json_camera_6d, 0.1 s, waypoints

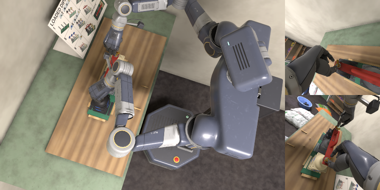R -135 -220 1237, -10 32 94, -38 86 -33, 5, tips 16 31 123, 16 59 124, 7 43 73, -10 40 65, -21 39 59. L -207 -4 1157, -10 33 94, 89 -40 23, 8, tips 15 -31 124, 15 -63 125, 6 -44 74, -10 -40 66, -21 -39 60. Base. Camera 1343, 10 -32 -94
{"right": {"position": [-0.135, -0.220, 1.237], "rotation": [0.921, 0.387, -0.039, -0.377, 0.864, -0.333], "gripper": 0.005, "thumb": [0.016, 0.031, 0.123], "index": [0.016, 0.059, 0.124], "middle": [0.007, 0.043, 0.073], "ring": [-0.010, 0.040, 0.065], "little": [-0.021, 0.039, 0.059]}, "left": {"position": [-0.207, -0.004, 1.157], "rotation": [-0.449, -0.857, 0.252, 0.888, -0.397, 0.231], "gripper": 0.008, "thumb": [0.015, -0.031, 0.124], "index": [0.015, -0.063, 0.125], "middle": [0.006, -0.044, 0.074], "ring": [-0.010, -0.040, 0.066], "little": [-0.021, -0.039, 0.060]}, "base": [0.000, 0.000, 0.000]}

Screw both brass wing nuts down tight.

{"right": {"position": [-0.135, -0.219, 1.237], "rotation": [0.921, 0.389, -0.036, -0.377, 0.862, -0.340], "gripper": 0.003, "thumb": [0.016, 0.036, 0.122], "index": [0.017, 0.056, 0.123], "middle": [0.007, 0.043, 0.073], "ring": [-0.010, 0.040, 0.065], "little": [-0.022, 0.039, 0.059]}, "left": {"position": [-0.208, -0.004, 1.156], "rotation": [-0.448, -0.858, 0.250, 0.888, -0.396, 0.234], "gripper": 0.009, "thumb": [0.015, -0.030, 0.124], "index": [0.015, -0.064, 0.126], "middle": [0.006, -0.044, 0.074], "ring": [-0.010, -0.040, 0.066], "little": [-0.021, -0.039, 0.060]}, "base": [0.000, 0.000, 0.000]}
